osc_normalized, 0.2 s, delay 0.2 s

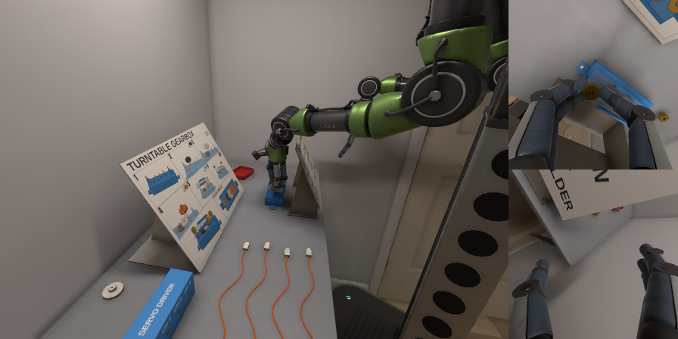R 357 -147 182, 68 19 -71, 68 18 71, 126, tips 0 -75 146, 12 74 147, -12 74 147. L 401 160 83, 0 -1 -100, 87 -49 0, 14, tips 0 16 145, 12 -16 146, -12 -15 146. Base. Camera -22 749 443, 61 -69 -39, -75 -66 1

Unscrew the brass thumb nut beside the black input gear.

[0.000, 0.000, 0.000, 0.000, 0.000, 0.000, -1.00, 0.000, 0.000, 0.000, 0.000, 0.000, 0.000, 0.000, 0.000, 0.000, -0.006, -0.005, 0.002, -0.007, -0.005, -0.543, 0.64, 0.000, 0.020, 0.003, 0.000, -0.022, 0.002, 0.000, -0.027, 0.002, 0.000, 0.000, 0.000]
